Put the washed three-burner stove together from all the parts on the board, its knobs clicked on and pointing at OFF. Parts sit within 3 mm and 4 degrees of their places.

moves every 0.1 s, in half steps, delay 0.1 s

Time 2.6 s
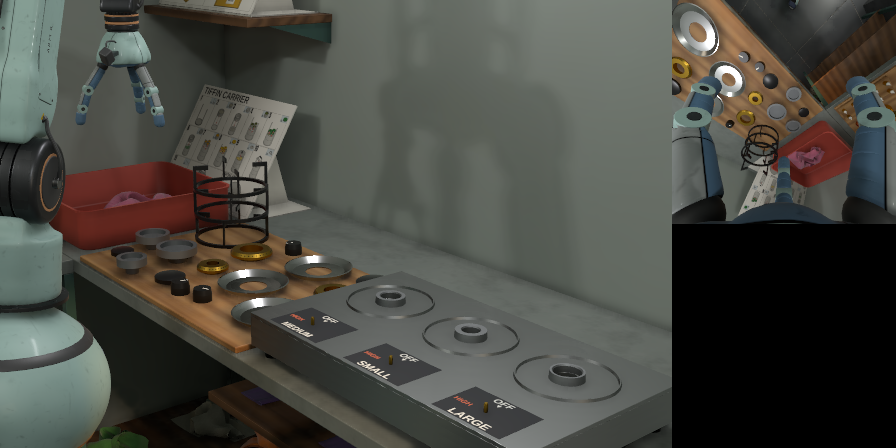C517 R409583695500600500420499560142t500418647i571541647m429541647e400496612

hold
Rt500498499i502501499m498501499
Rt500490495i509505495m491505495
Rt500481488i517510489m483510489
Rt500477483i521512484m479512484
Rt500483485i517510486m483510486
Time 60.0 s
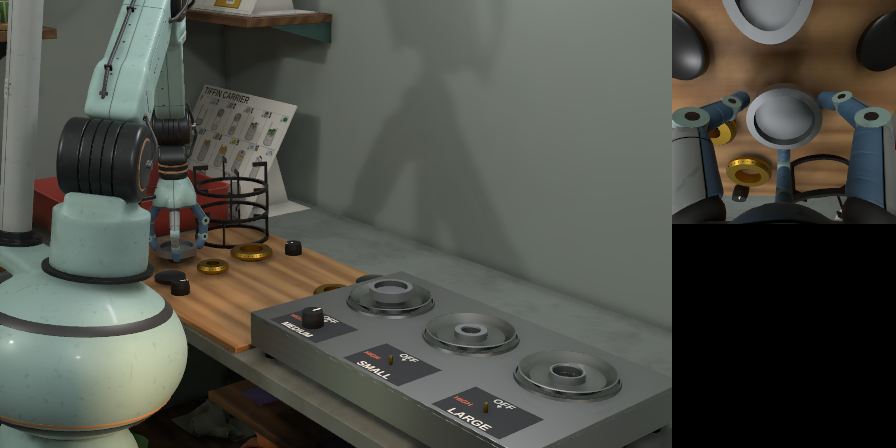C517 R422659738500600500489500599083t500450646i543525646m457525646e427528686

Rt500521496i473484493m527484493
Rt500529493i464479487m536479487
hold
hold
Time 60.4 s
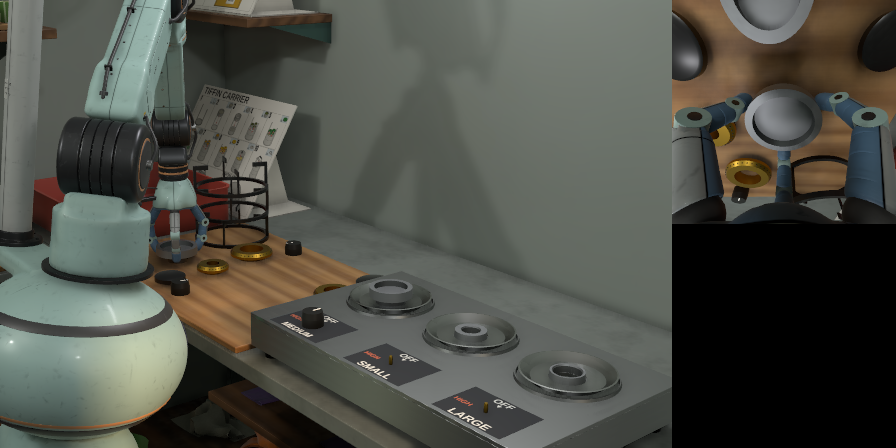C517 R422660738500600500489500599077t500453646i540523646m460523646e427528686

R500494500
R502484499
R507470493
R517460482
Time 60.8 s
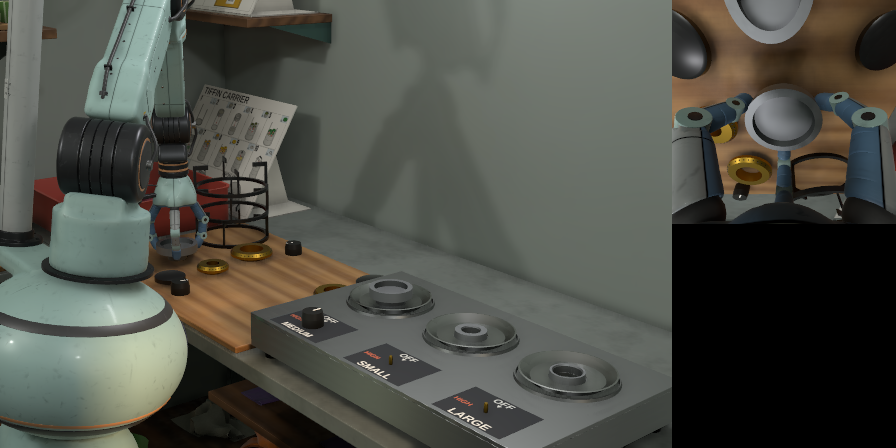C517 R422658738500600500489500599077t500453646i540523646m460523646e427527685

R537458461
R558462440
R575470421498500501500
R584476410
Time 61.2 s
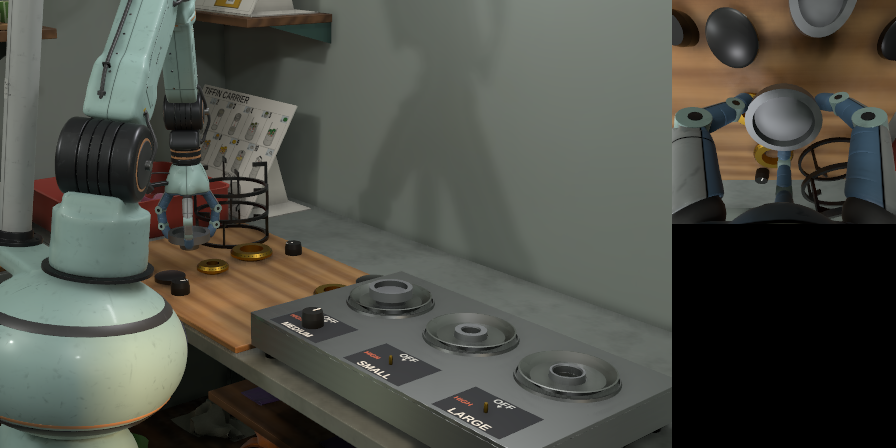C517 R432649728500600501488499599077t500453646i540523646m460523646e431519677

R588478405
R590480404
R590480404
R590482404
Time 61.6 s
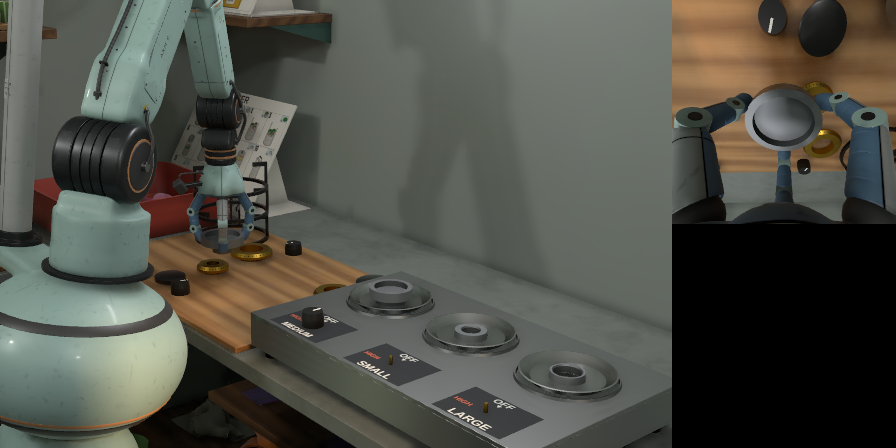C517 R451645707499600501488499599077t500453646i540523646m460523646e440510664

R591482406
R591480406
R590480404
R590480404
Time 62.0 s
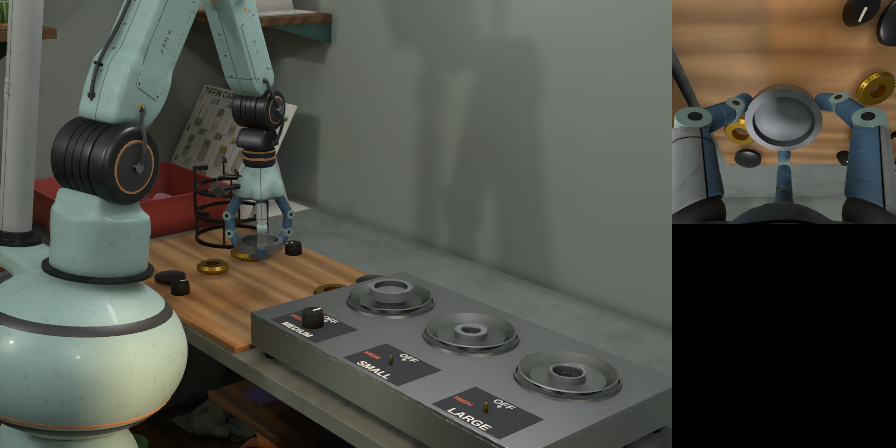C517 R471641687500600501488499599077t500453646i540523646m460523646e447504650

R591482406
R593482405
R591480406
R592480403
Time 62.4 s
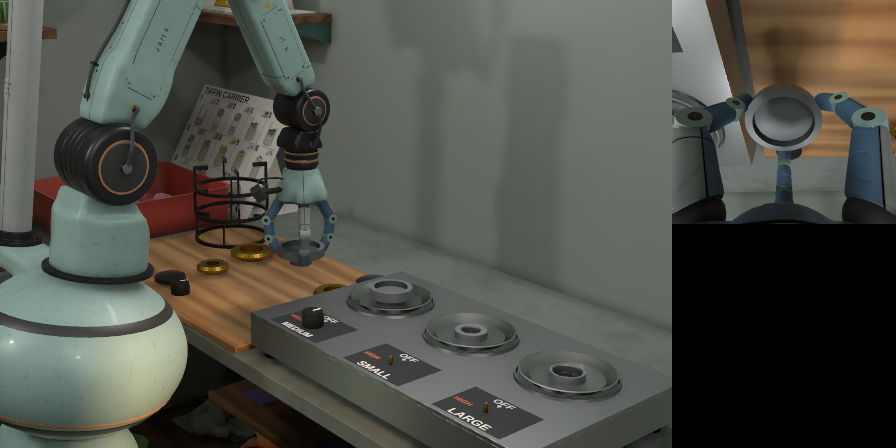C517 R491637666500600501488499599077t500453646i540523646m460523646e451502639

R593482405
R591482406
R593482405
R593482405
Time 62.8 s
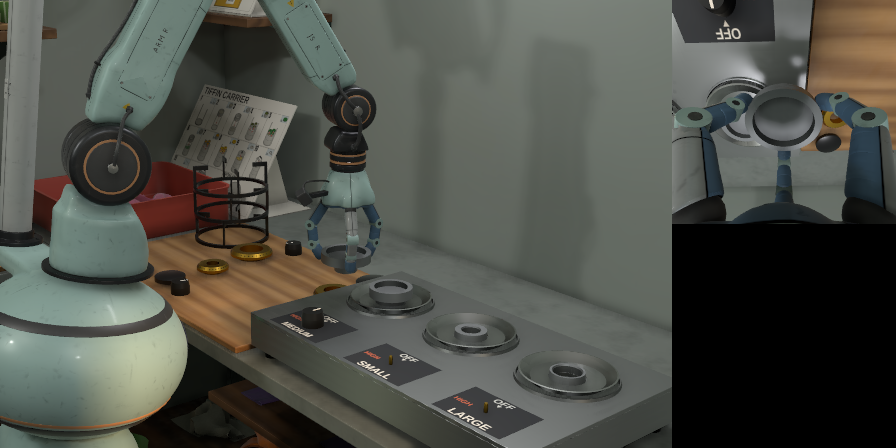C517 R510632645500600501488499599077t500453646i540523646m460523646e457502631

R593482405
R593482405i465481488m533479488
R593482405
R593482405
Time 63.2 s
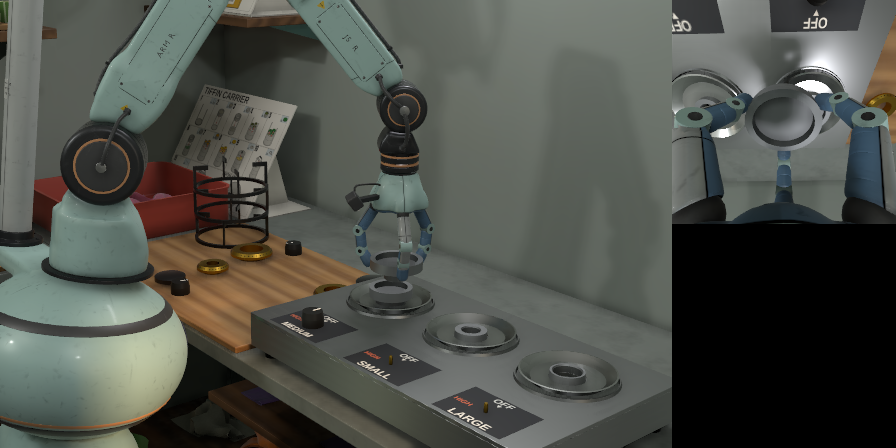C517 R530628624500600500488500599077t500453646i540523646m460523646e466505623

R593482405
R593482405
R592482403
R592484403
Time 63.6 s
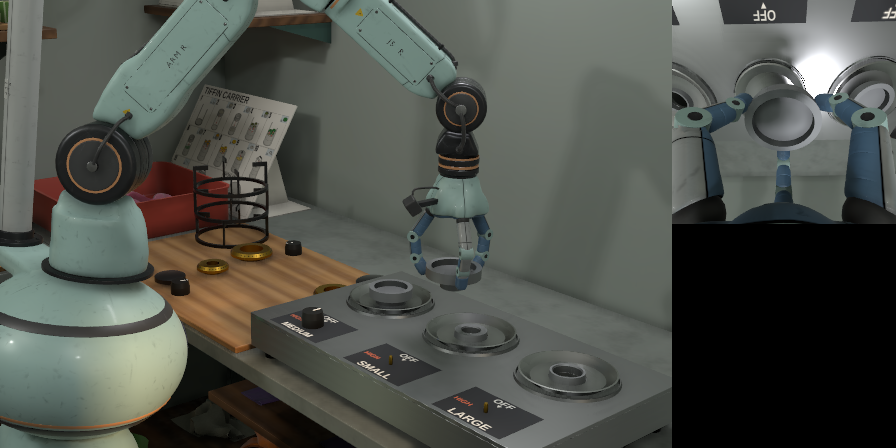C517 R550624603500600500488500599077t500453646i540523646m460522646e477512615

R591488406
R591494406m535481488
R588510405
R584526410
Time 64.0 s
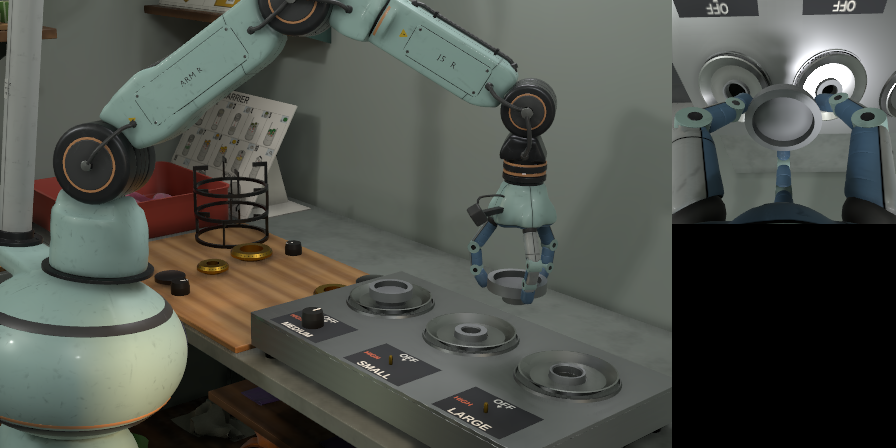C517 R569622582500600500488500599077t500453646i540523646m460523646e490526604

R569546427
R547560452
R527558475
R512548489
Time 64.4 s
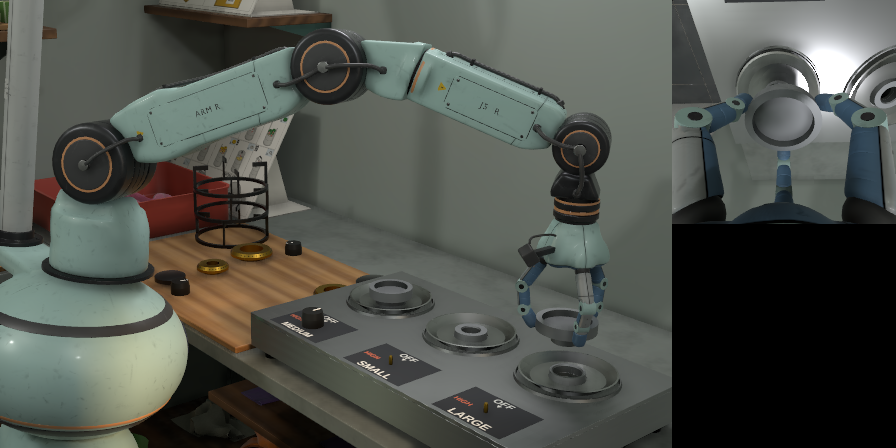C517 R582632568500600500488500599077t500453646i540523646m460523646e501547593

R503530498
R500516500500500500500
R501506502
hold
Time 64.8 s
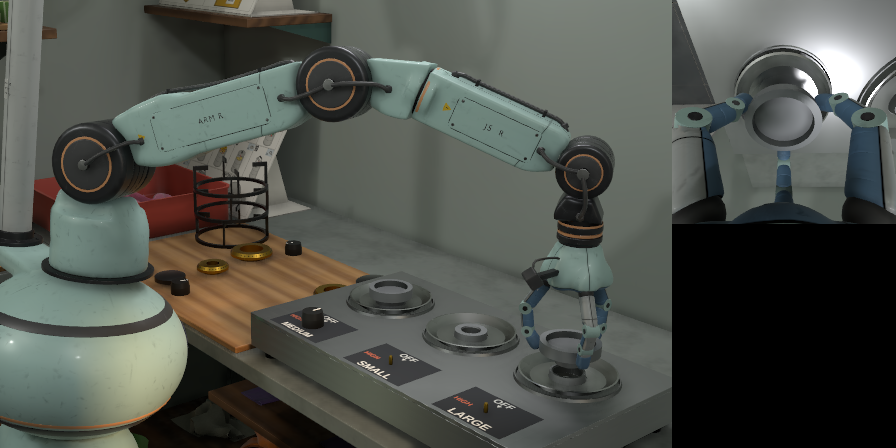C517 R583638567500600500488500599077t500453646i540523646m460523646e503553592

R500500500
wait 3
R497504499
R496508498
R496514498
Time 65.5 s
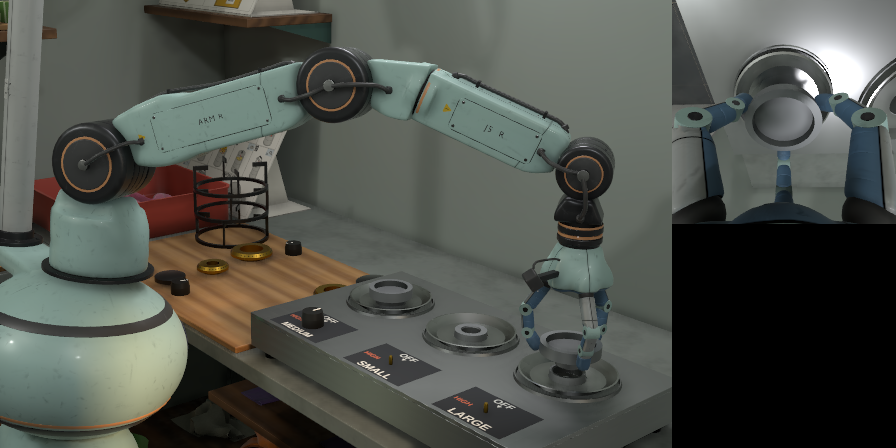C517 R583639567500600500488500599077t500453646i540523646m460523646e503553592

R499522498
R500524500
R500524500t500521495i474484492m527485492
R500516500t500507499i491494499m510495499
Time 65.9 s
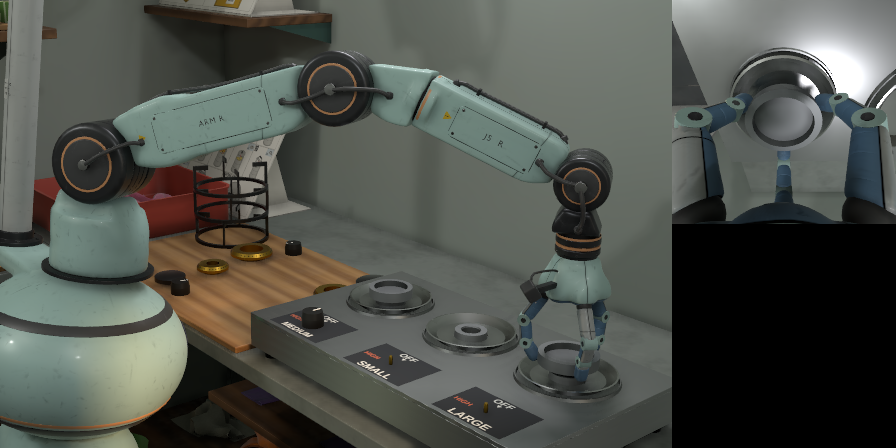C517 R583643567500600500488500599077t500453646i540523646m460523646e504555592

R500508500t500499500i501500500m499500500
Rt500497500i502502500m497501500
Rt500495500i503502500m496502500
Rt500492500i507505500m492505500
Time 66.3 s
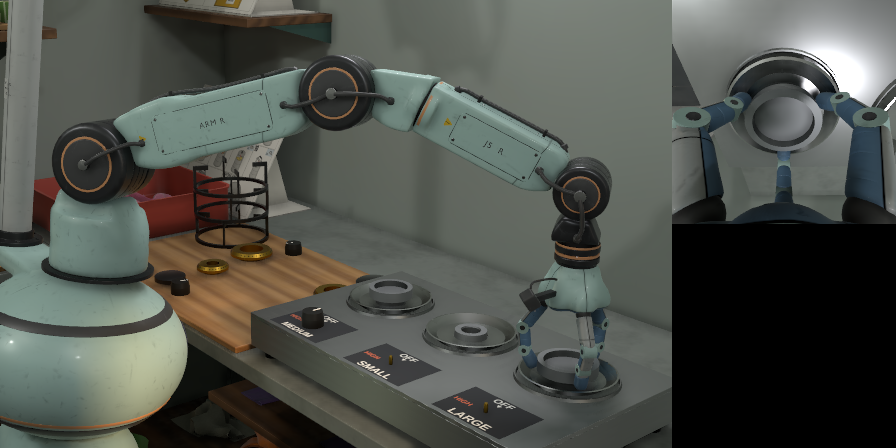C517 R583645567500600500488500599082t500451646i542524646m458524646e504556592

Rt500494500i507504500m494504500
Rt500497500i504502500
Rm499500500
hold
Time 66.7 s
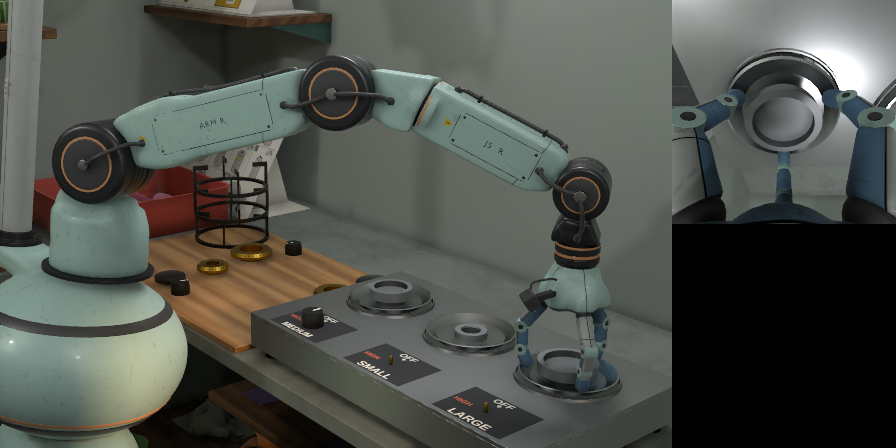C517 R583645567500600500488500599096t500444646i548528646m451528646e504556592

hold
R500490500
R498478504
R491460511
R481450525t500506500i495497500m506497500
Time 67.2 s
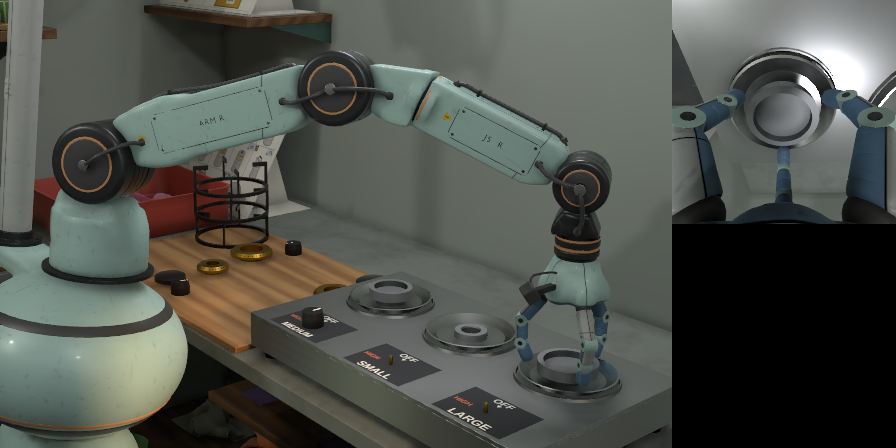C517 R582642567500600500488500599096t500444646i548528646m451528646e504554592

R460454548t500503500i496498500m504498500
R439466571t500512500i485491499m515492499
R426480588t500505500i496497500m505498500
R419492595t500505500i496498500m505498500
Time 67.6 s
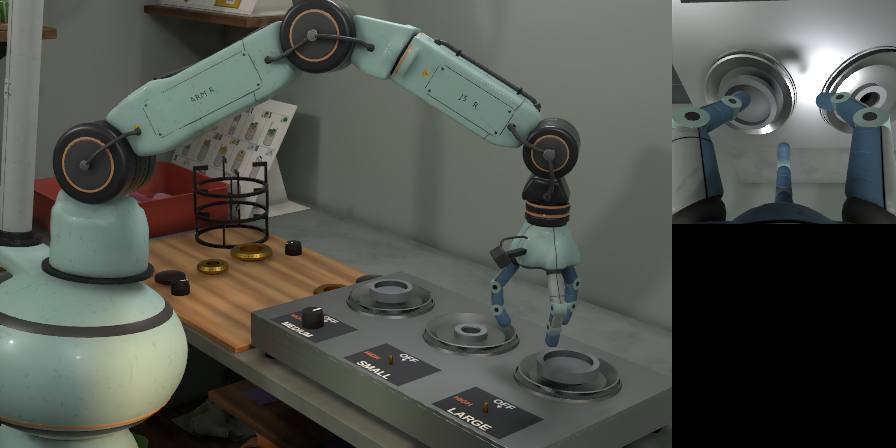C517 R572634579501600500488500599077t500452646i539523646m460523646e497538599

R414502595t500505500i493496500m507496500
R413506596t500516497i479488495m520488495
R411506598t500505499i494497499m506496499
R412506595t500496501i507504501m493504501
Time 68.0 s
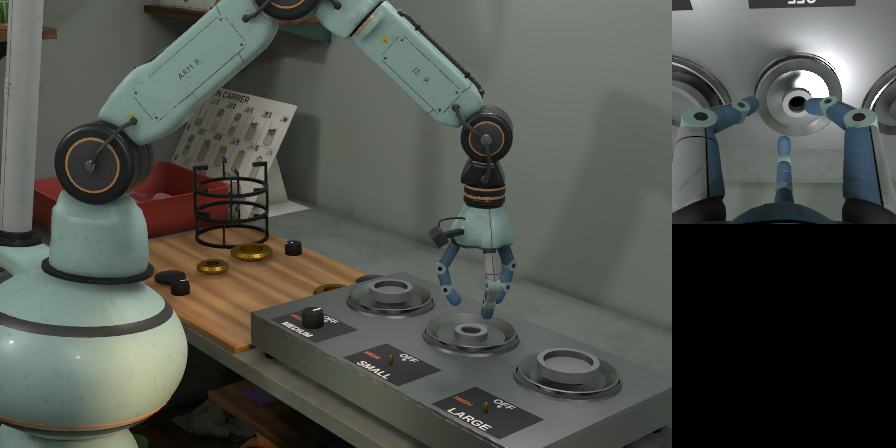C517 R554634600501600499488501599050t500463645i527515644m473516644e486521611

R411506590
R409506591
R408506590
R407506588
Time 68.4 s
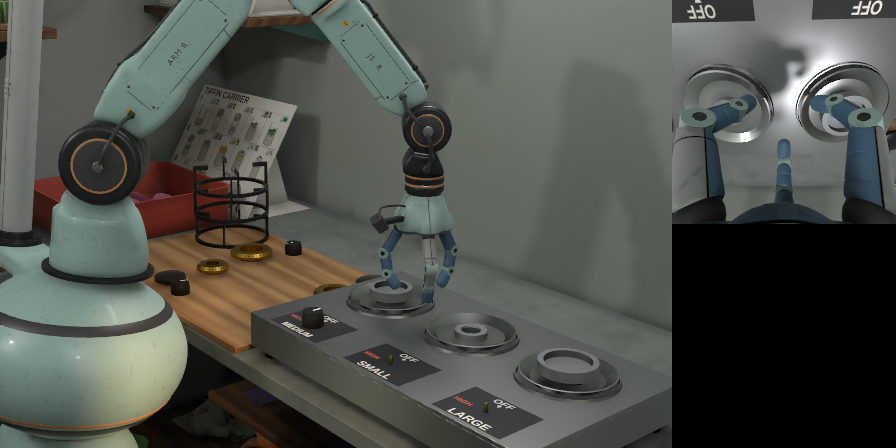C517 R534635621501600499488501599070t500456647i537521646m463521646e475511621

R407506588
R407506588
R404506588
R403506586
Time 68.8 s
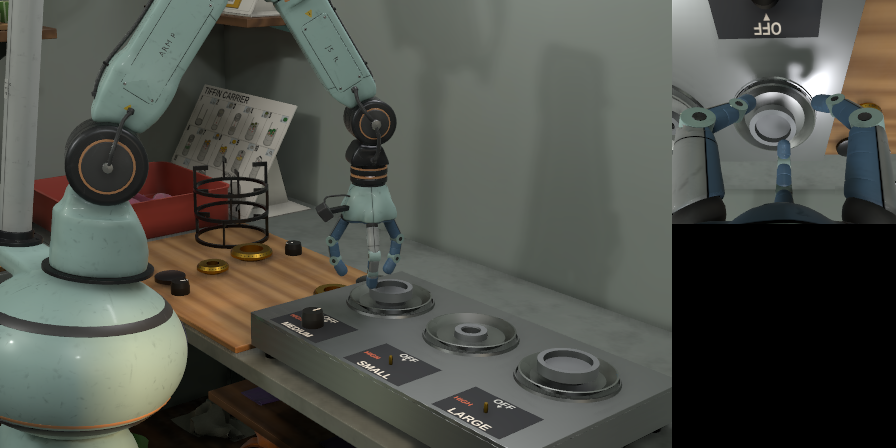C517 R514637640501600499489501599071t500456647i537522646m462522646e464505629

R405506585
R404506583
R403508581
R401506583
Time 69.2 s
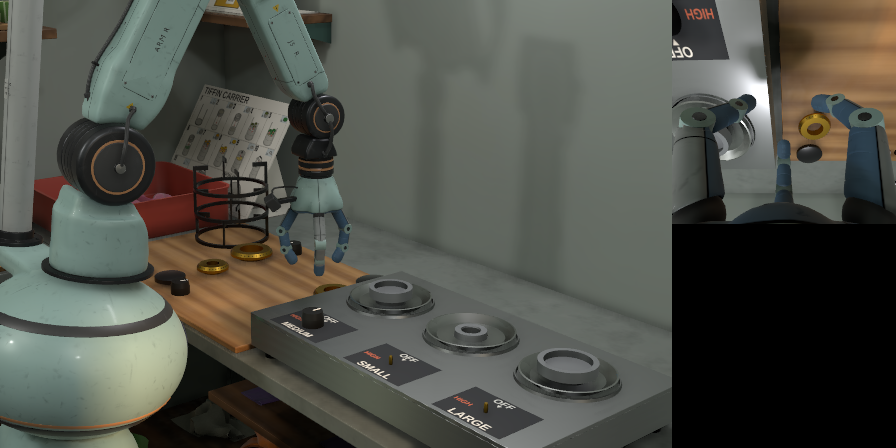C517 R492638658501600499489501599071t500456647i537522646m462522646e454502635

R398506582
R397506580
R399508579
R396508579501500502500
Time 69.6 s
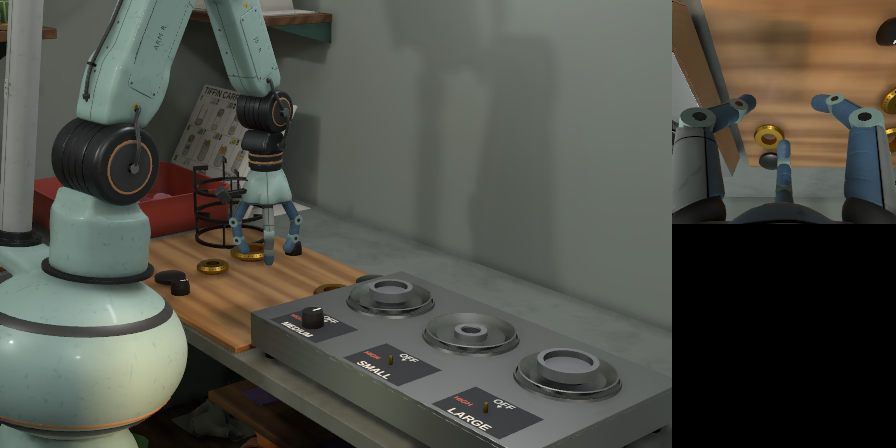C517 R470640676501600499489501599071t500456647i537522646m462522646e446501642

R396506579
R397506576
R396508574
R394508575
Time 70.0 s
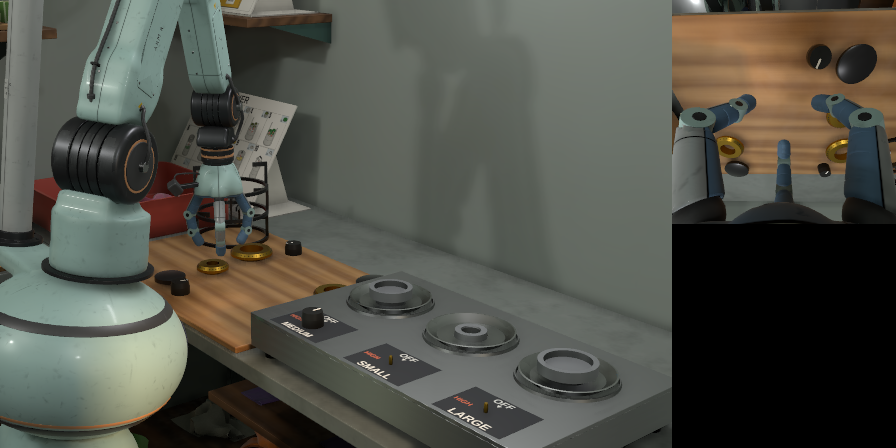C517 R447641692501600499489501599071t500456647i537522646m462522646e439502650

R391508575501500502500
R390508573
R391510570
R392514569
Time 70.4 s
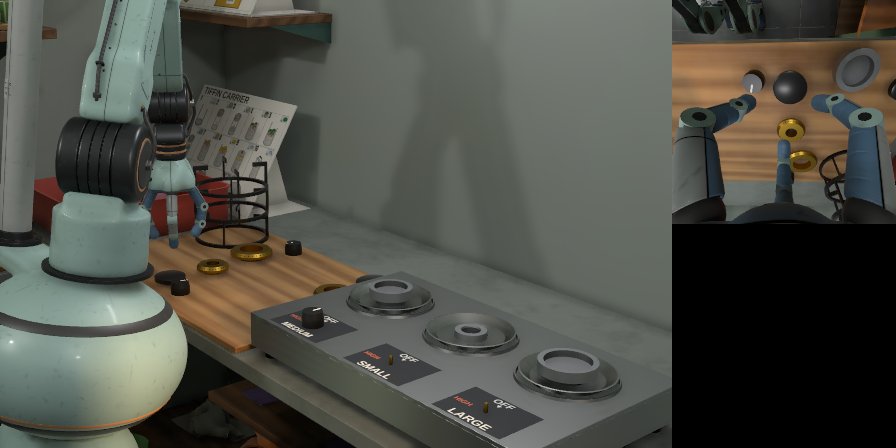C517 R423642707501600499489501599071t500456647i537522646m462522646e429506661

R407522559
R426530547
R451538530
R475538517
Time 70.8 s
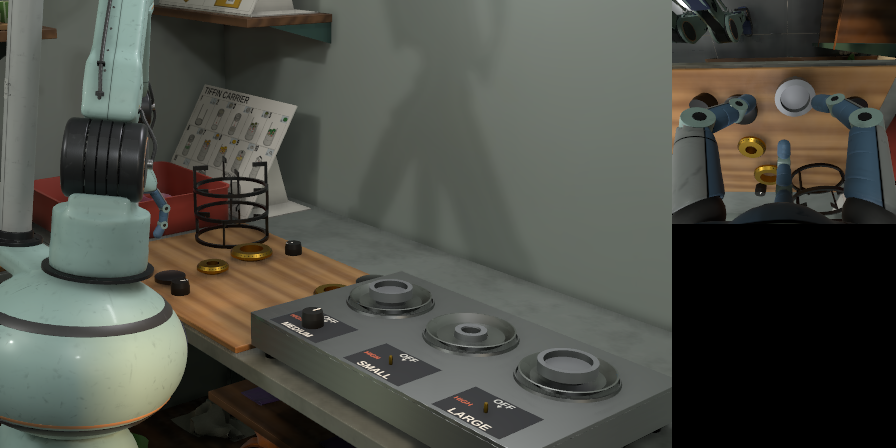C517 R405648719500600499489501599071t500456647i537522646m462522646e419512672

R490528507
R498516504
R501508502
hold
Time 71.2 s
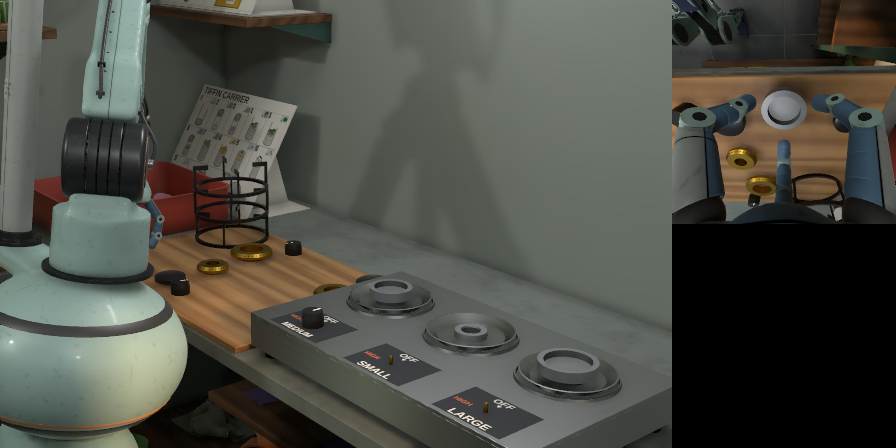C517 R402653720500600500489500599071t500456647i537522646m462522646e417517677

hold
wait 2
R500510500
R498520501
R498526501
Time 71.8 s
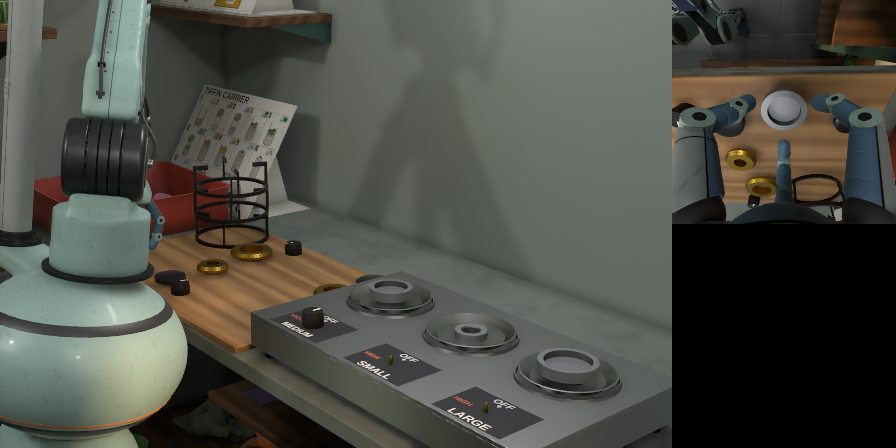C517 R403654720500600500489500599071t500456647i537522646m462522646e417517677

R500524500
R500520500t500508499i491495499m509495499
R500512500t500505500i496498500m504498500
R500506500t500512500i491495500m510494500
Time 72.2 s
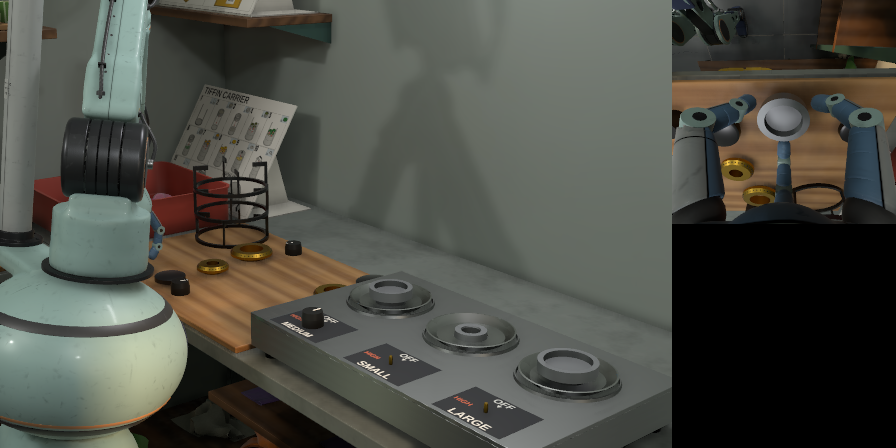C517 R402659720500600500489500599068t500458646i536521646m464521646e416521681

R500504500t500508499i491495498m509495498
Rt500517495i478487492m521488492
Rt500526489i468481483m532482483
Rt500526489i468481483m532481484
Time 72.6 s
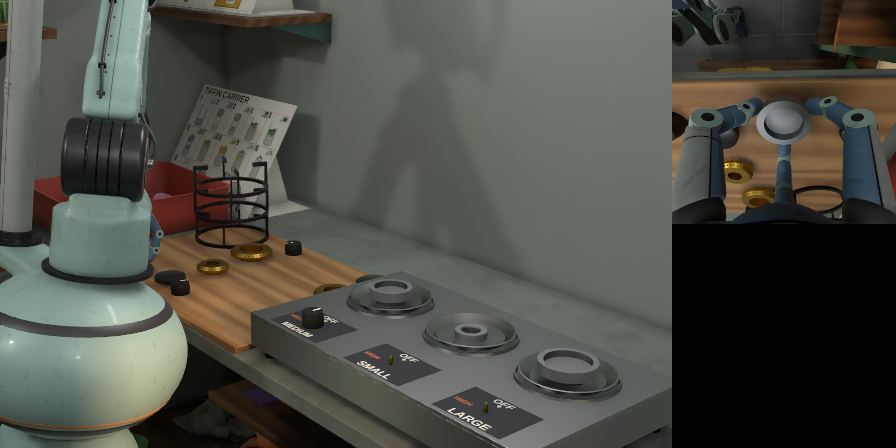C517 R402660720500600500489500599054t500465647i530518646m470518646e416521681

Rm531482484
R500498500
R500492500m531481484
R502484499
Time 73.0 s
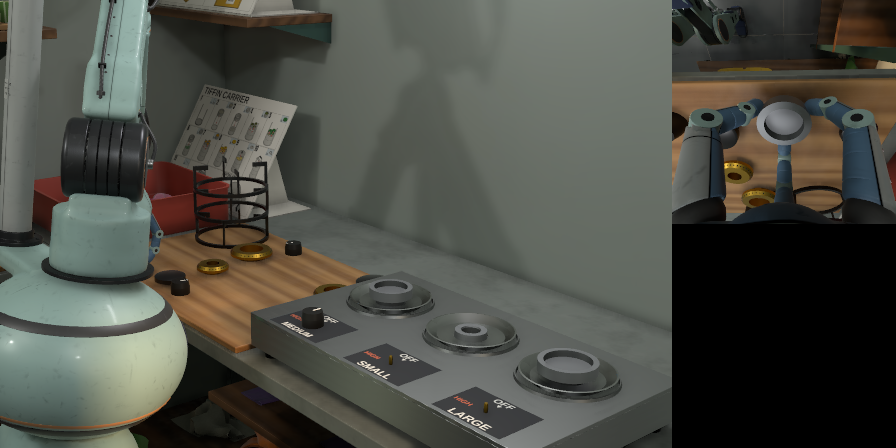C517 R402660721500600500489500599053t500466646i530518646m470518645e416521681

R510472493
R523460487
R546458475
R571462458
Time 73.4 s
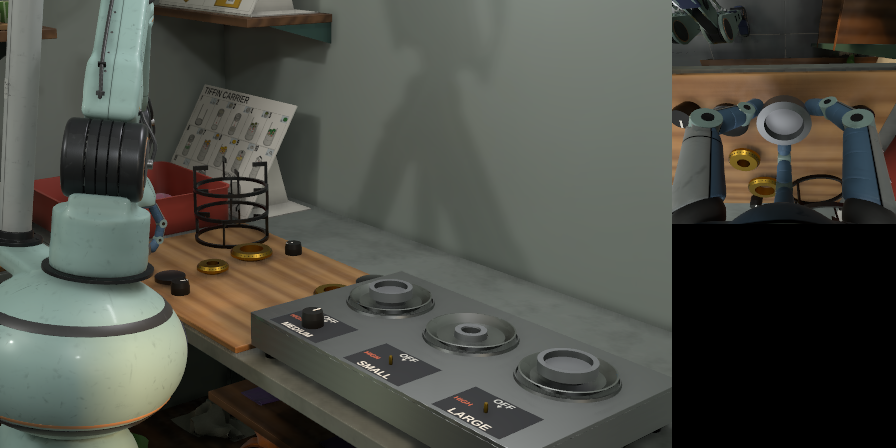C517 R406653719500600500489500599053t500466646i530518646m470518645e418517677

R592470444
R604478436
R609480432
R608482431
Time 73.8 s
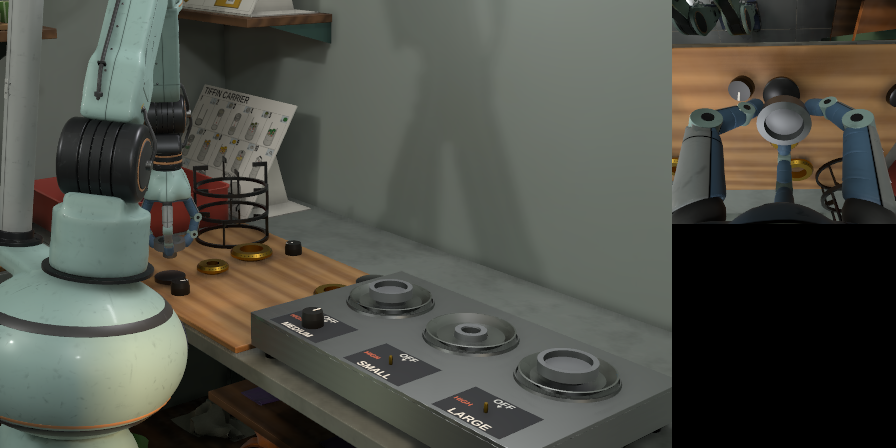C517 R427647706499600500488500599053t500466646i530518646m470518645e429509666

R608482431
R607482429
R608480428
R607480426
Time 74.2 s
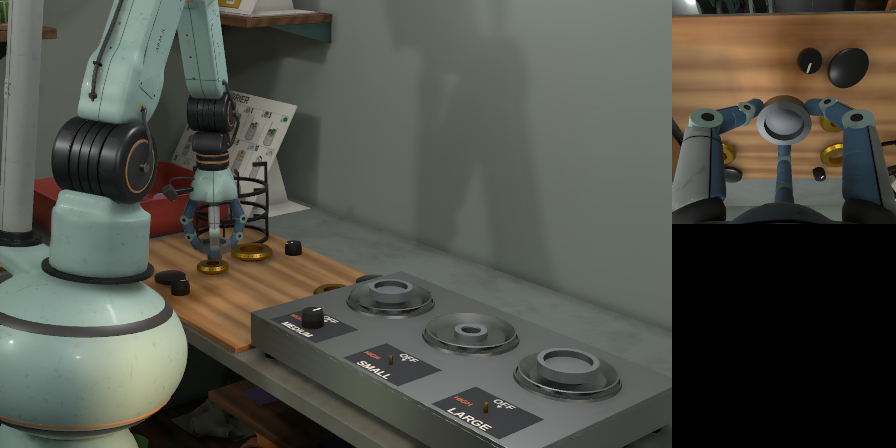C517 R450643690499600500489499599053t500466646i530518646m470518645e439504654

R606482425
R605482423
R605482423497500499500
R605482423
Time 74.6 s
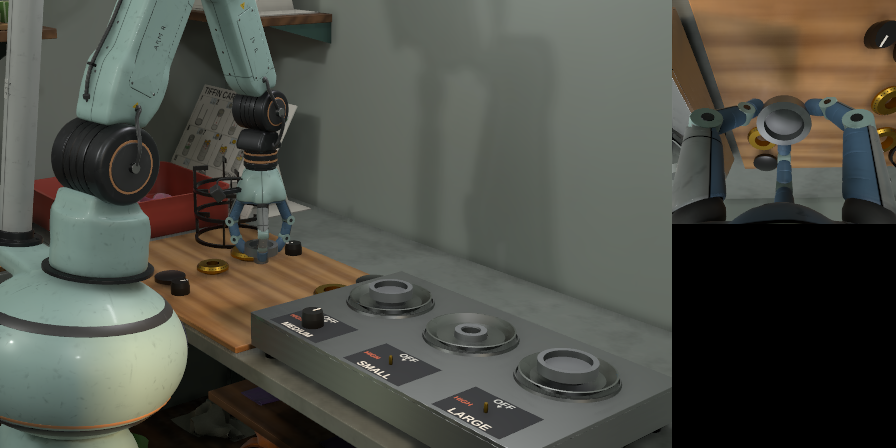C517 R473639674499600501488499599053t500466646i530518646m470518645e446501642

R605482423
R605480420
R603482420
R602482418
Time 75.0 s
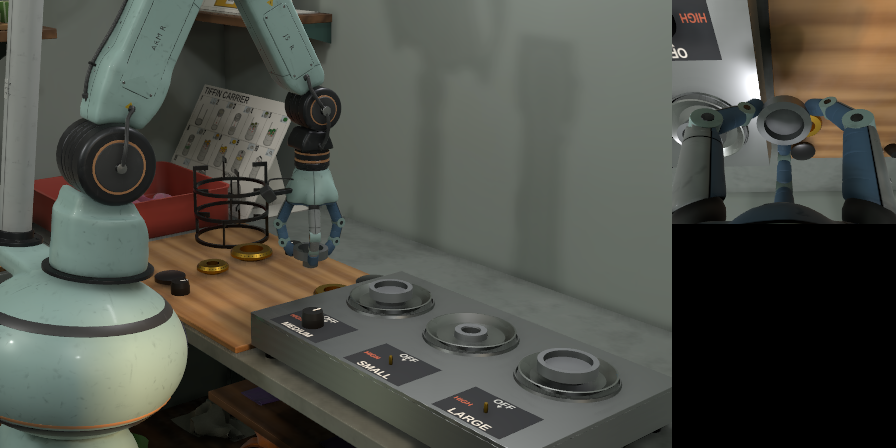C517 R495635657499600500488500599053t500466646i530518646m470518645e452500635

R603482417
R602482418
R602482415
R601484414
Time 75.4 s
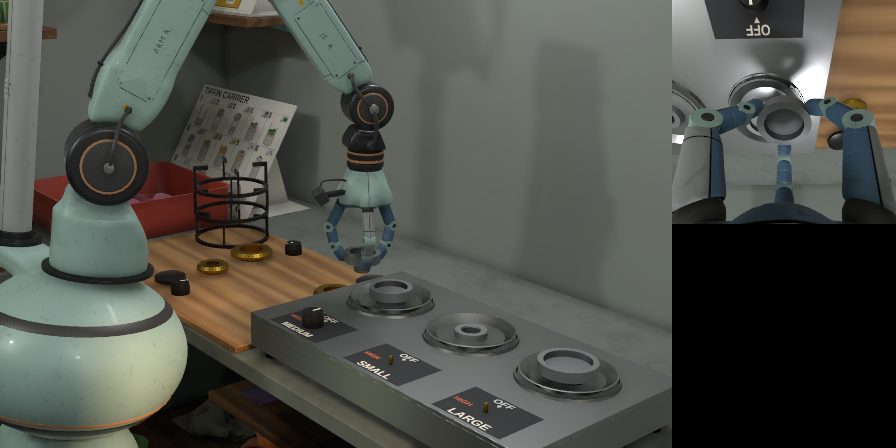C517 R517631638499600500488500599053t500466646i530518646m470518645e460503628

R598484413
R597484414
R597492411
R596504412497500499500
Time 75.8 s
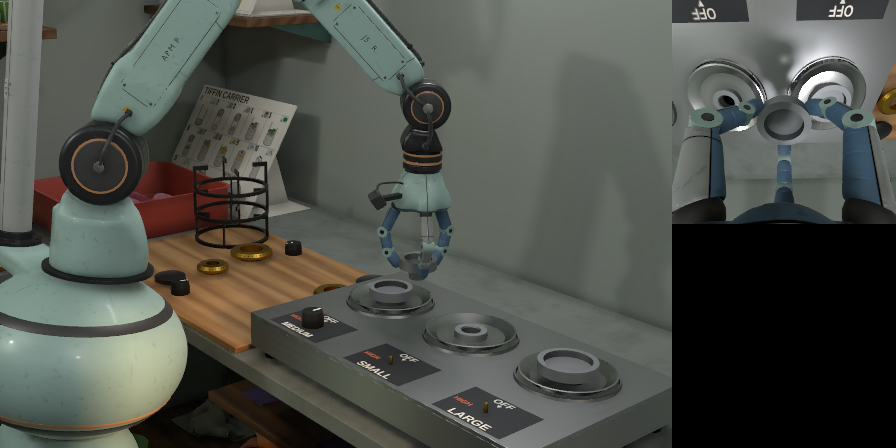C517 R538627619499600500488500599053t500466646i530518646m470518645e470508622

R580522425
R561538443
R534544465
R516544484
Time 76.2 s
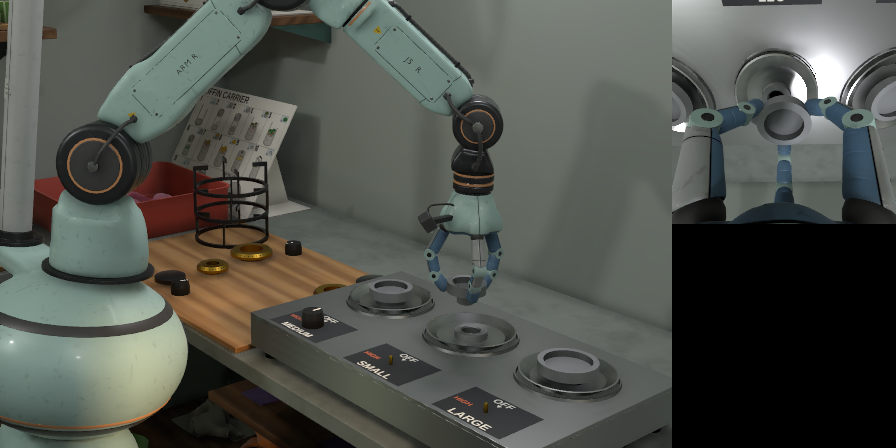C517 R553632604499600499488501599053t500466646i530518646m470518645e483518614

R505530497
R501516502
R500506500
R500504500
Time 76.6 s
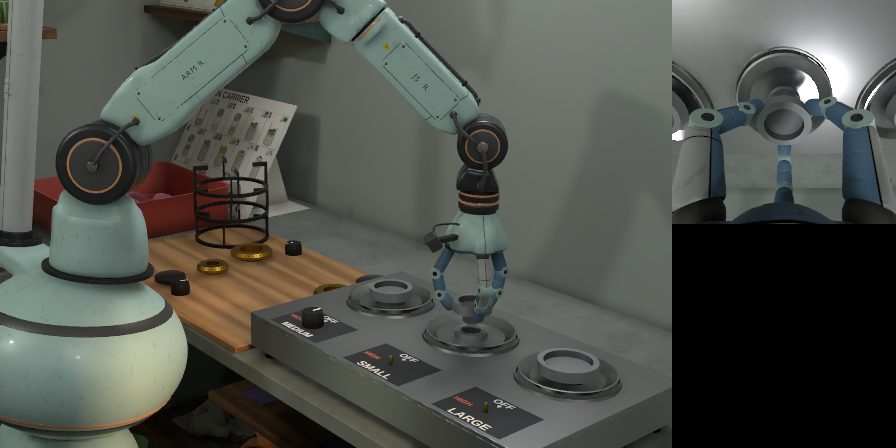C517 R555638603499600499488501599053t500466646i530518646m470518645e487522613

hold
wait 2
R499502498
R499508498501500497500
R499518498
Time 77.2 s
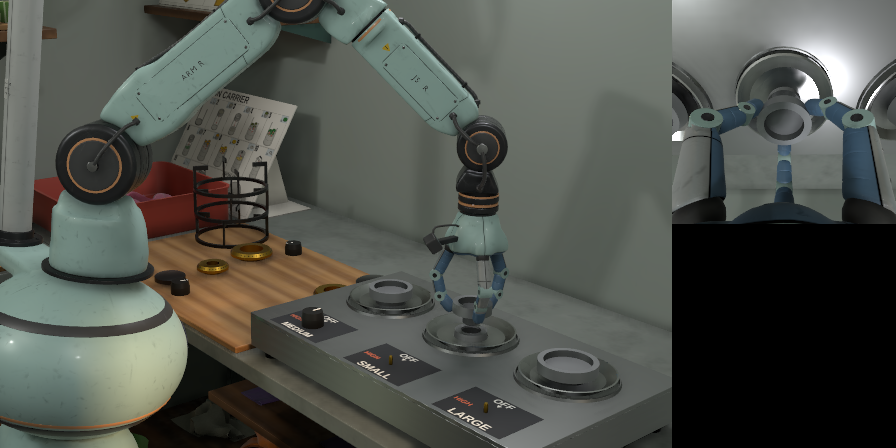C517 R555639603499600499488501599053t500466646i530518646m470518645e487523613

R500524500
R500526500
R500526500t500519493i476485489m524485490
R500518500t500506499i491494498m509495498
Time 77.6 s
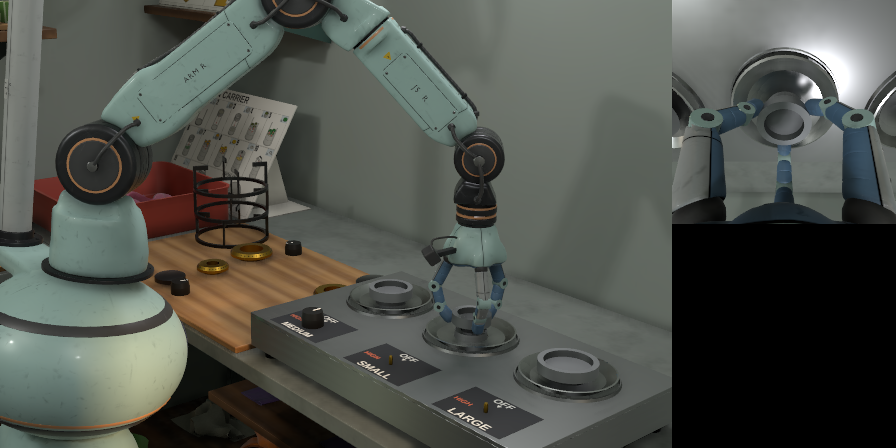C517 R555643603501600499488501599053t500466646i530518646m470518645e489524613

R500508500t500499500i501500500m499500500
R500502500t500497500i502502500m498502500
Rt500496500i504503500m496502500
Rt500493500i507504500m493504500
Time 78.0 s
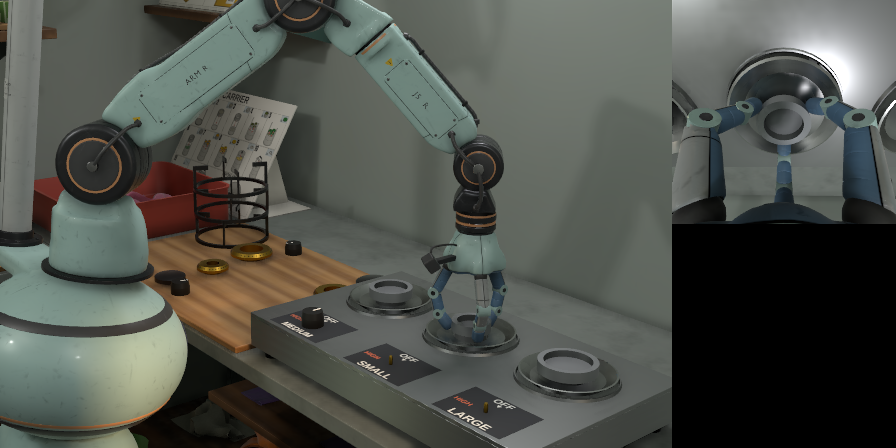C517 R555646603501600499488501599058t500463646i532519646m468519646e490526613

hold
Ri504501500
R500498500
R500490500m500500501
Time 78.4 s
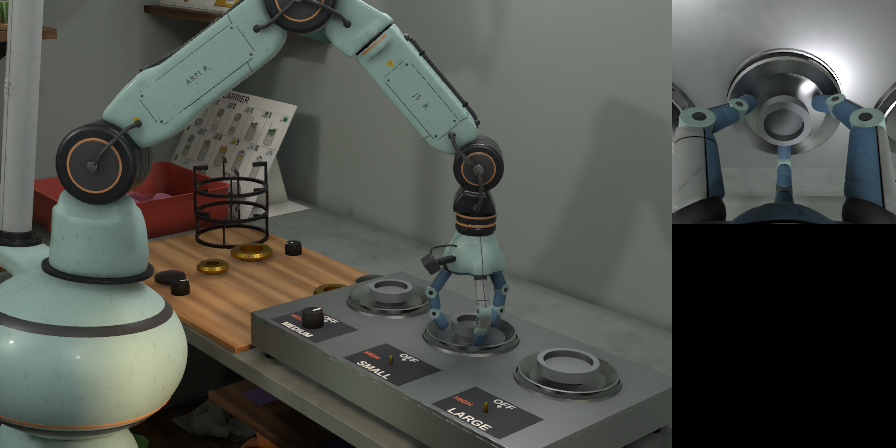C517 R555646603501600499488501599071t500457646i538522646m462522646e490526613

R498478501
R491462511
R478452524t500498500i502501500m498500500
R454458547
